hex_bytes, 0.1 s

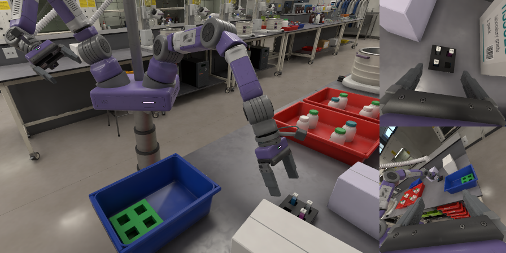R -411 174 718, 81 34 -47, -58 43 -69, 94. L 259 456 477, 33 86 -39, -74 -2 -67, 94. Camera 547, -1 49 87, 100 3 0

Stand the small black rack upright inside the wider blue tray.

8008008008008008000008037FC824800800800000
